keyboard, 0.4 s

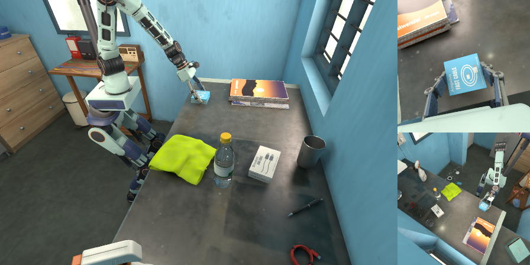R -5 587 1016, 48 87 -13, -26 0 -97, 87. Base. Camera 614, -2 64 76, 100 3 0

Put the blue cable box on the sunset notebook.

> d2 r60 x12
